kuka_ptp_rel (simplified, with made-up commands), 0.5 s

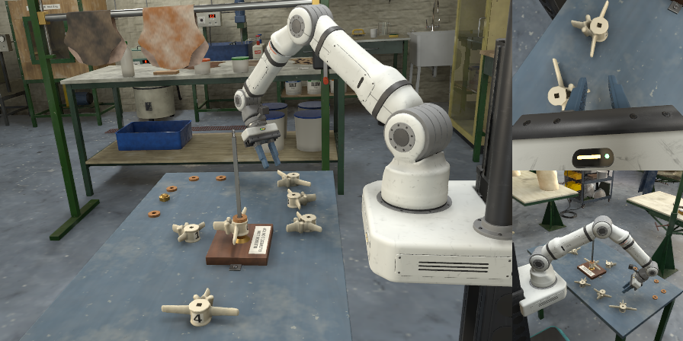R joints 43 50 84 5 82 6, 433 -327 96, -37 45 -81, 78 63 0, 32. Torso joints 525. Base. Camera 245 1035 557, 16 -93 -33, -99 -15 -6

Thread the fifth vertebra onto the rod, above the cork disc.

PTP_REL {A1 6.25, A2 7.48, A3 -11.31, A4 -3.66, A5 3.99, A6 -4.57}
